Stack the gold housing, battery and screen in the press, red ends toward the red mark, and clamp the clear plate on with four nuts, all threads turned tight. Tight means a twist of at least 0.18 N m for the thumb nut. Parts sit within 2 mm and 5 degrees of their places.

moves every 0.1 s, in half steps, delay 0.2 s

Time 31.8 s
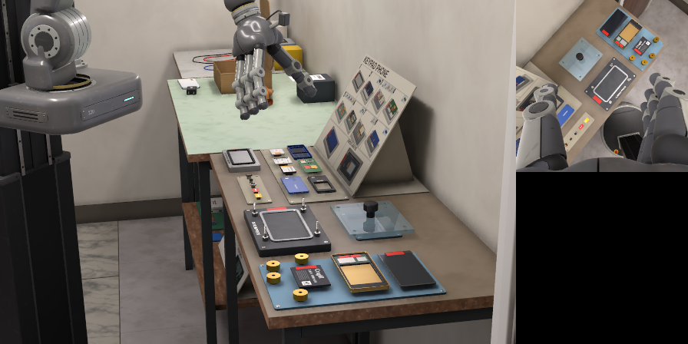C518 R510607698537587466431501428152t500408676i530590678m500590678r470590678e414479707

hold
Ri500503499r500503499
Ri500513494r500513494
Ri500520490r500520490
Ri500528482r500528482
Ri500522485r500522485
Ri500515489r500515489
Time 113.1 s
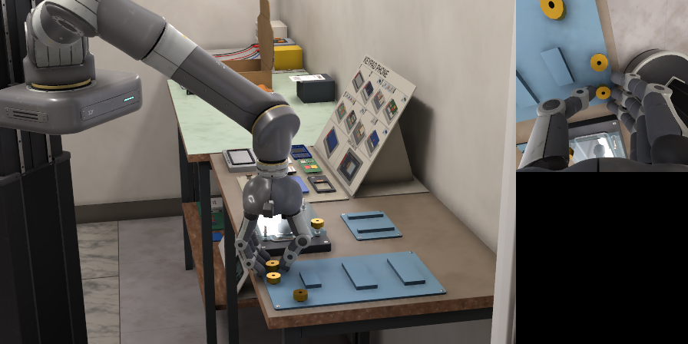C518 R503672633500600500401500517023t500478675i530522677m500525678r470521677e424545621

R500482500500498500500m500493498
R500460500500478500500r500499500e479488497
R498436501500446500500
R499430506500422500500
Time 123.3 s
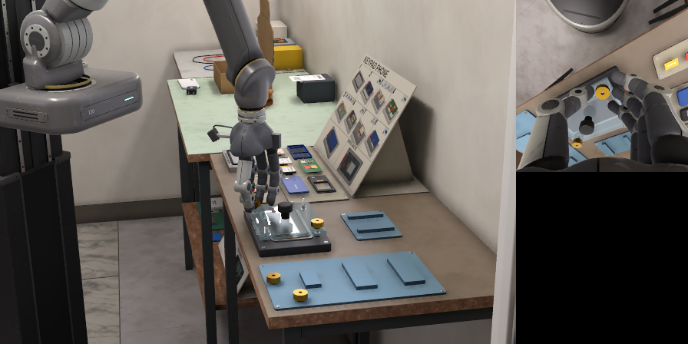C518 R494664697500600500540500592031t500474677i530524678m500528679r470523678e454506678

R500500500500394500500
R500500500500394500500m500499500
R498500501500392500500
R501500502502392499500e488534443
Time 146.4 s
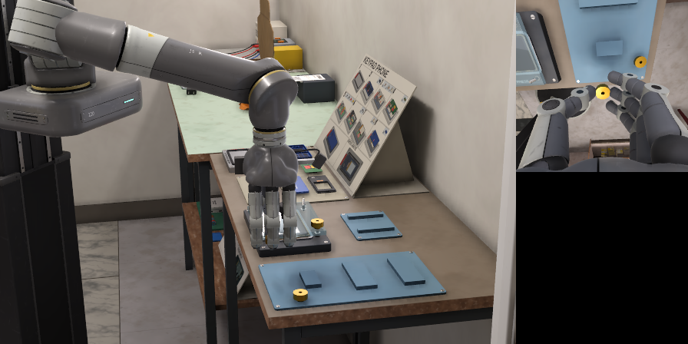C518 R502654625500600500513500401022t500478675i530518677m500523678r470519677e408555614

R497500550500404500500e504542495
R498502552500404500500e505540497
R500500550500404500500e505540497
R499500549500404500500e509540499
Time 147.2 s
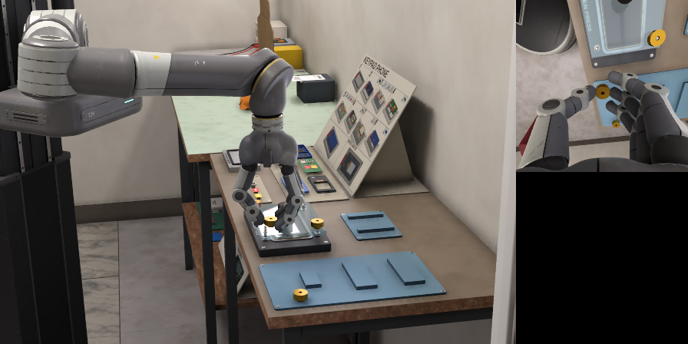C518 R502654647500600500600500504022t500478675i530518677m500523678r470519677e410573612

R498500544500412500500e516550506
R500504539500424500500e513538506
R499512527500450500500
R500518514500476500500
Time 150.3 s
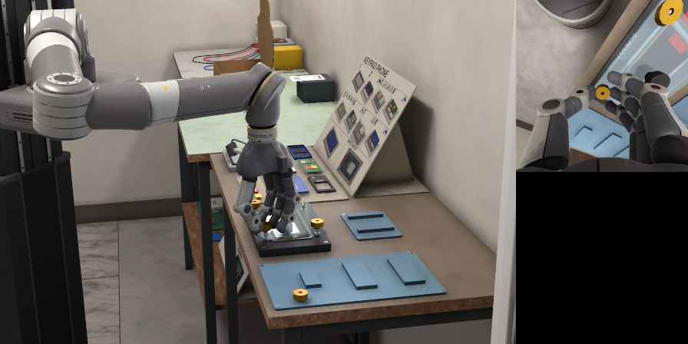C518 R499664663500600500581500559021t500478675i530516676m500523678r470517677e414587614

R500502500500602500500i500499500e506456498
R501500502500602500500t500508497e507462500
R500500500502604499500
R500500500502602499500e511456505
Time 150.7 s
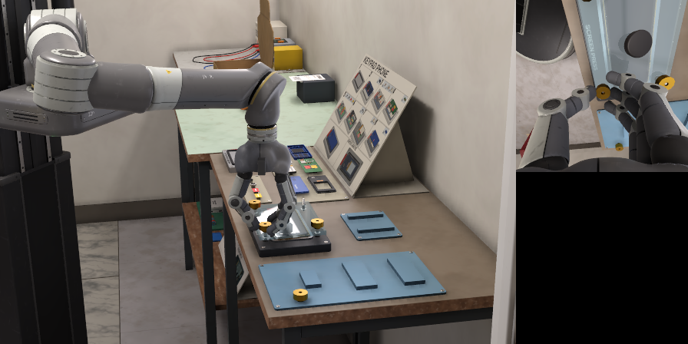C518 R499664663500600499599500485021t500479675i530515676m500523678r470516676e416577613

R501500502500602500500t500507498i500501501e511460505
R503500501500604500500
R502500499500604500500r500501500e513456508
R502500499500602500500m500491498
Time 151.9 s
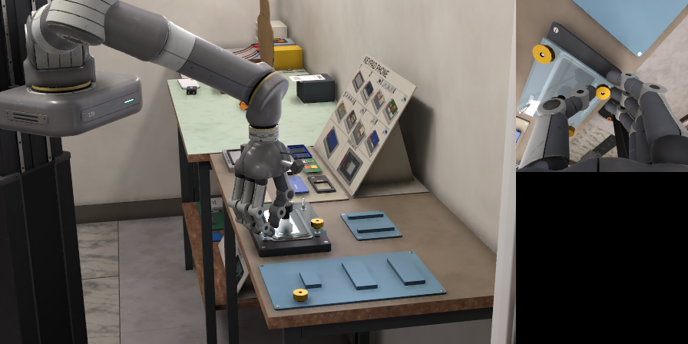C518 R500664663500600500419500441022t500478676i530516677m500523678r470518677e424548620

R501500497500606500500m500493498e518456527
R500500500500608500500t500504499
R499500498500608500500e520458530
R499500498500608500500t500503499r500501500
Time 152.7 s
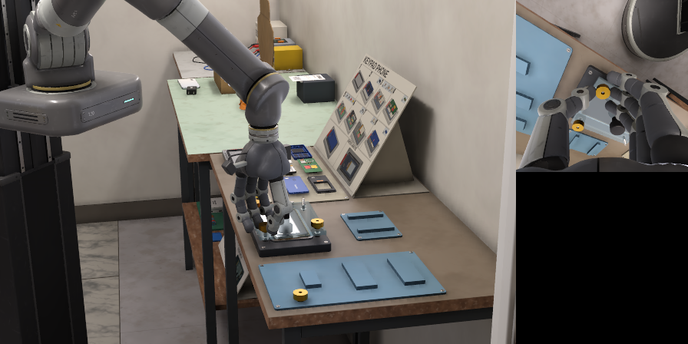C518 R499664662500600500448500586022t500478676i530517677m500523678r470518677e433528633

R500500500500608500500i500499500r500499500e525466544
R498500501500608500500
R498500501500602500500
R500500500500586500500m500493498
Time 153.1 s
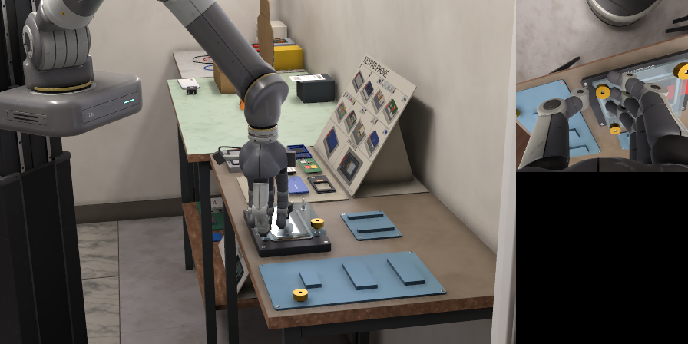C518 R499664662500600500528500596022t500478676i530517677m500523678r470518677e438520643

R498502501501570502500i500501500e526478545
R497502499501562502500m500494498r500501500e535472566
R500500500500540500500t500503499
hold
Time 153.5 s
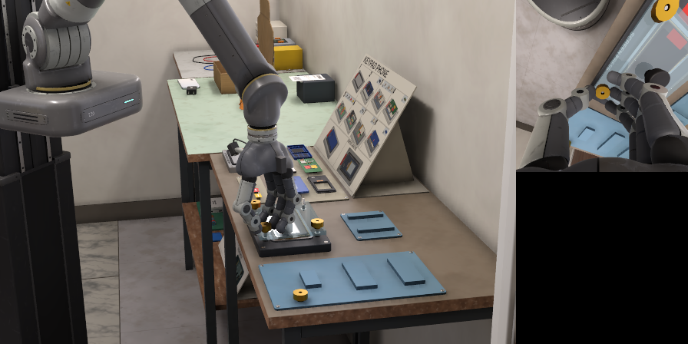C518 R499664663500600500578500562022t500477676i530517677m500523678r470518677e444514653

hold
Rt500505498m500493498
Rt500504499m500494499
Rt500501500m500498500
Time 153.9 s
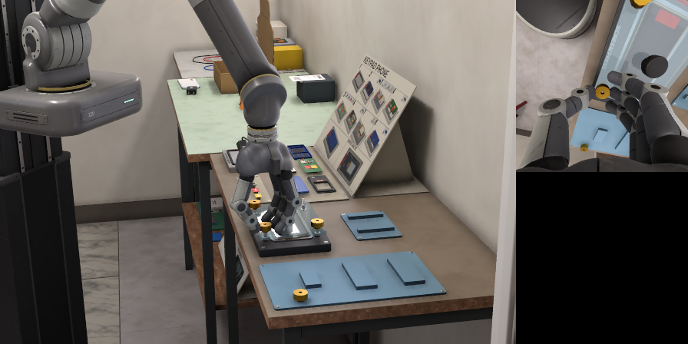C518 R499664663500600500591500542022t500477676i530517677m500523678r470518677e447511659

R500500500500494500500t500499500i500501500m500501500
R500500500500476500500t500498500i500502500m500502500r500502500
R500502500500454500500t500496500i500504500m500503500r500504500
R500502500500426500500i500504500m500503500r500504500
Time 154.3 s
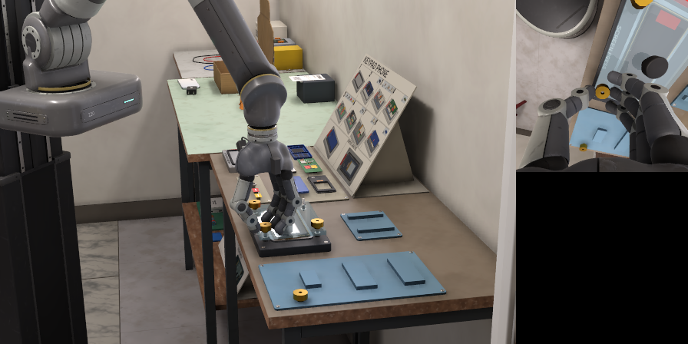C518 R499664663500600500590500544023t500477676i530518677m500523679r470518677e447511659

R500500500500404500500t500497500i500504500m500502500r500503500
R502498499500394500500i500503501m500500499r500503501
R502500499500392500500i500503501
R500500500500392500500r500502501
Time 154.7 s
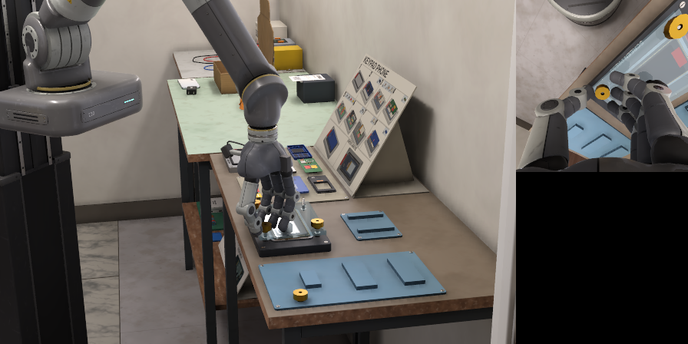C518 R499664663500600500555500583030t500473676i530522677m500526679r470522677e444514653

R500500500500392500500
R500500500500394500500i500501500r500501500e475534452
R500502500500394500500
R500502500502394499500e474540455
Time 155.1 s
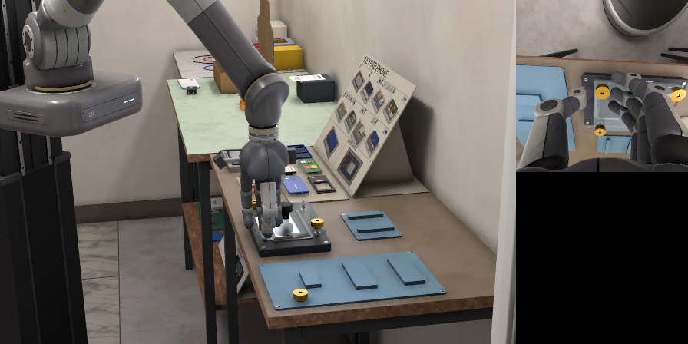C518 R499664663500600500475500597030t500472676i530524678m500526678r470524678e439520643

R501500502502394499500
R501500502500392500500e476542461
R501500502499392498500
R500500500500392500500e477544465
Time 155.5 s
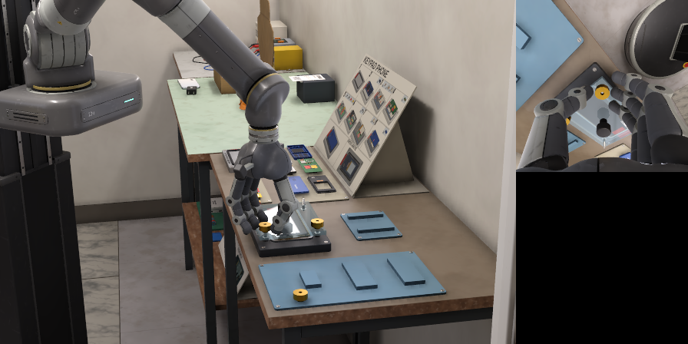C518 R499664663500600501412499548030t500472676i530525678m500526678r470525678e433528633

R498500501500394500500
R498502501500394500500e479548468
R498500501500392500500
R500500500500394500500e482546476
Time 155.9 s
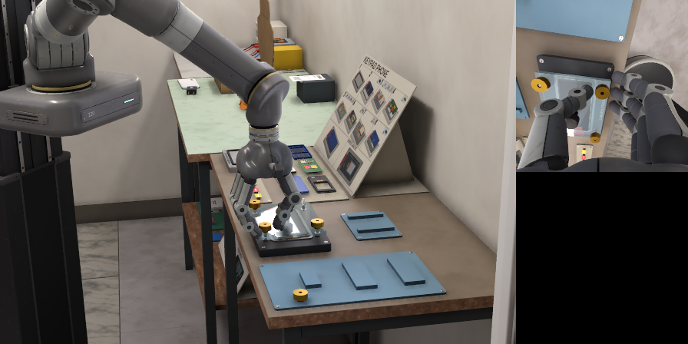C518 R500664663500600500405500468030t500472676i530525678m500526678r470525678e428538626

R500502500500398500500
R498502501500398500500e484548480
R498500501500398500500
R500500500500398500500e484546484
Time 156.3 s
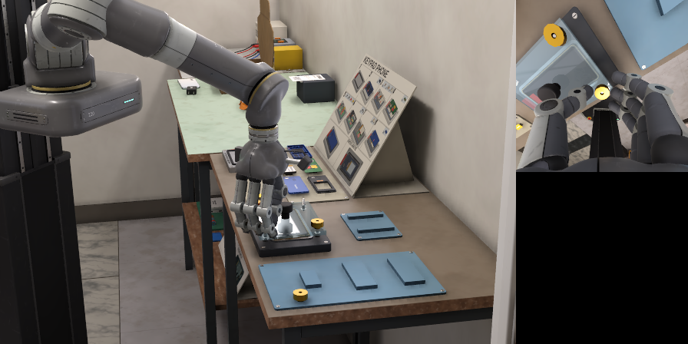C518 R499664663500600500450500414030t500472676i530525678m500526678r470525678e424548620

R500500500500398500500
R500500500500398500500e483550485
R498500501500398500500
R497502499500398500500e490546492
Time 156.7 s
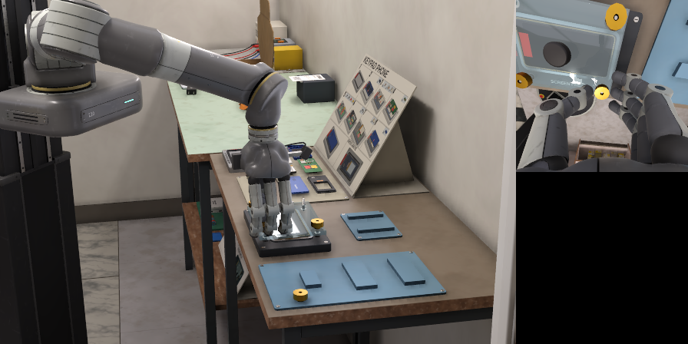C518 R499664663500600500535500406030t500472676i530525678m500526678r470525678e421558616

R500500500500398500500e491546494
R500500500500398500500e492544496
R499500498498398501500e489546495
R499500498500396500500
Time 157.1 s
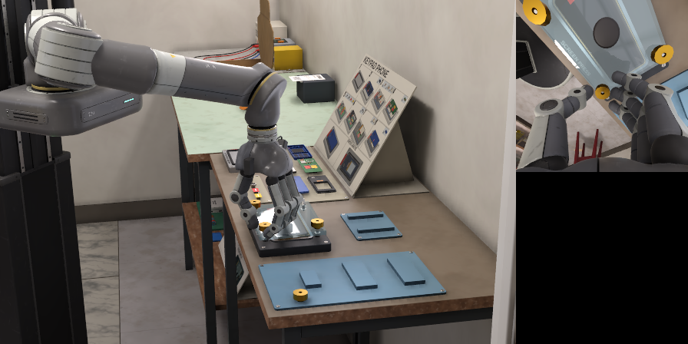C518 R499664663500600500591500459030t500472676i530525678m500526678r470525678e417568614

R500500500500398500500e492542498
R502498499500398500500e493544500
R500502500498398501500
R500502500498408501500e497540502
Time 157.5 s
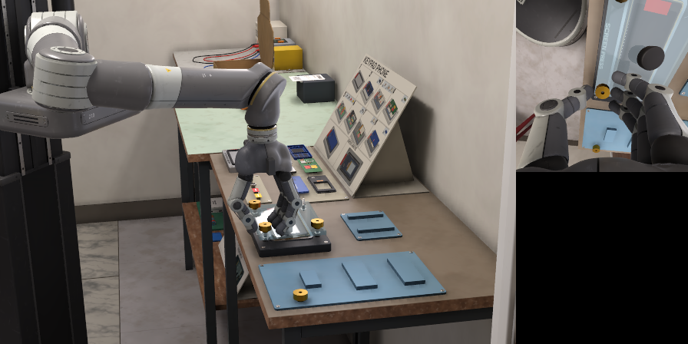C518 R499664663500600500593499535030t500472676i530525678m500526678r470525678e415578613

R500500500500444500500
hold
R500500500
hold
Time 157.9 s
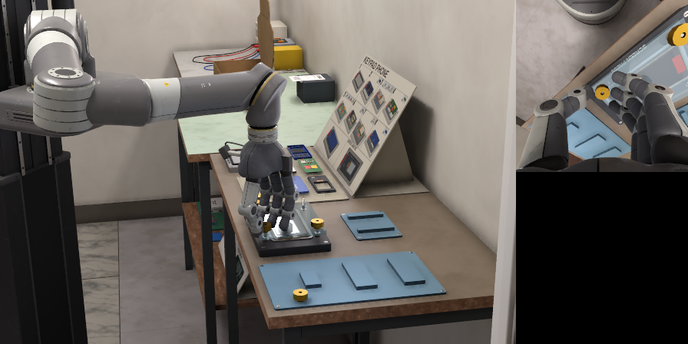C518 R499664663500600500554500584030t500472676i530525678m500526678r470525678e414587614

Rt500506499i500495500m500496500r500495500
R500500500500502500500
R500500500500504500500m500496500
R500500500500506500500t500501500i500501500m500501500r500500499
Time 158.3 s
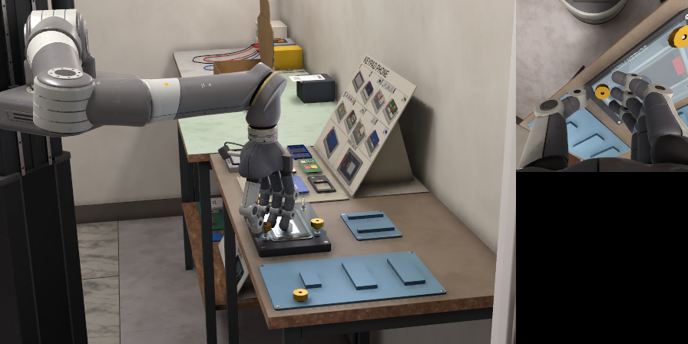C518 R499664663500600500554500584029t500473676i530524678m500525678r470524678e414587614

R500500500500510500500t500504498i500499499m500498499r500499499
R500500500500526500500t500509497i500497499m500495499r500496499
R500500500500548500500t500512496i500495498m500493498r500495499e504480499
R498498501500574500500t500510496
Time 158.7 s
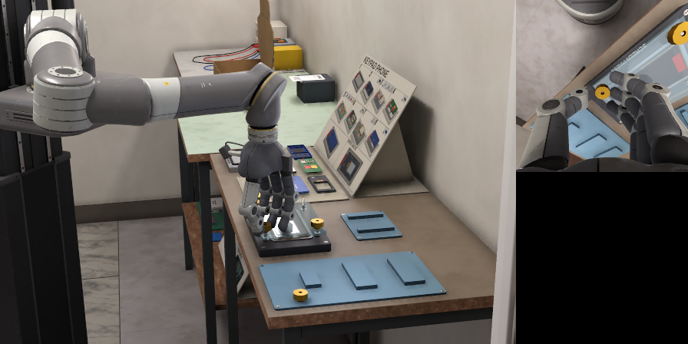C518 R499664663500600500558500581024t500476676i530521678m500524678r470521677e414586613

R499498503500594500500t500510497i500496499m500492498r500496499e510460501
R501498502500602500500
R501498502500602500500m500491498e508458502
R501498502500602500500
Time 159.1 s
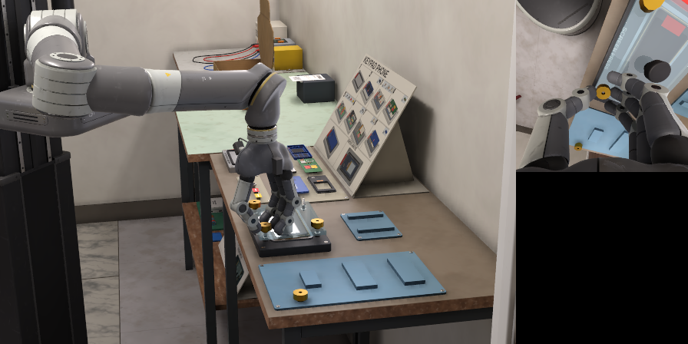C518 R499664662500600500591500541021t500479675i530516676m500524678r470516677e415579613

R503498501500602500500t500507498i500500501m500492498r500501501e513454506
R503500501500602500500t500506498i500501501
R503500501500604500500t500505499i500502501m500494499r500502501e512458507
R503498501500604500500t500504499m500495499
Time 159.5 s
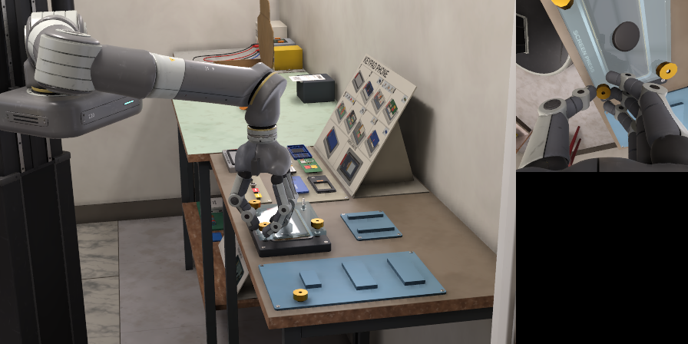C518 R499664663500600500594500465021t500479675i530515676m500524678r470514676e418569614

R502500499500602500500i500502501r500502501e512454511
R502500499499602498500t500503499m500496499e509460511
R502500499499602498500t500502499i500502500r500502500
R502500499500602500500t500501499i500502500m500497499r500502500e516454516
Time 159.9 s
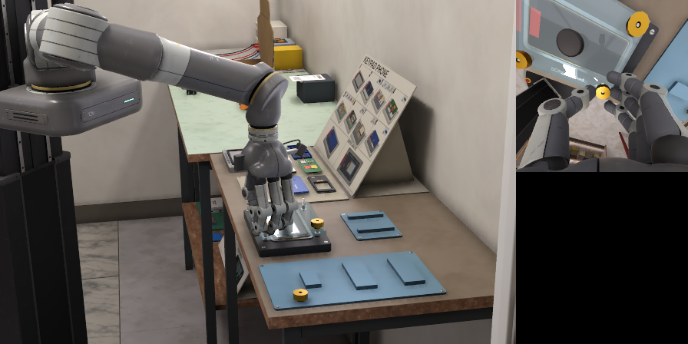C518 R499664663499600500549500413022t500478676i530516677m500523678r470516677e421558616

R502498499500604500500e513458516
R501500497500604500500t500503499m500496499
R502500499500604500500t500506498i500499499m500495498r500499499e516454520
R502498499500608500500t500509497i500497499m500494498r500497499
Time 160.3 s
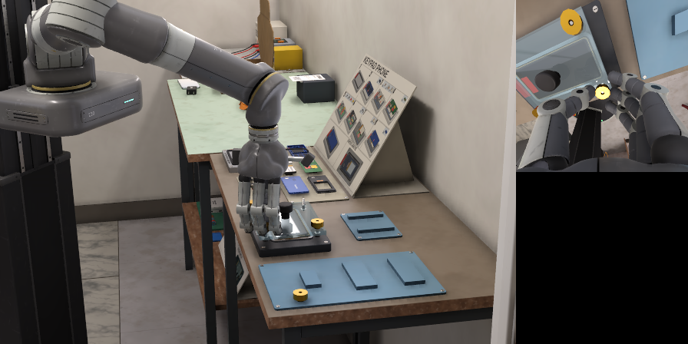C518 R499664663500600500464500407023t500477676i530519677m500523678r470518678e424549620

R499500498500608500500e517454525
R499500498500608500500m500493498
R499498498500608500500e517456529
R499498498500608500500t500507498
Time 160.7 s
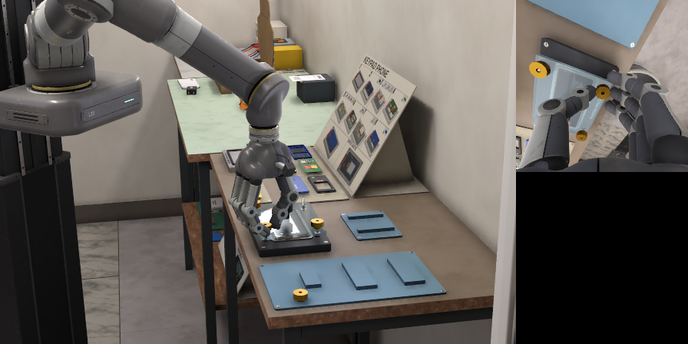C518 R500664663500600500407500463022t500478676i530517677m500523678r470516677e428539625

R497500499500606500500e521458534
R497498499500606500500t500506498
R497498499500608500500i500501500m500494498r500501500e522460540
R498500501500608500500t500505498
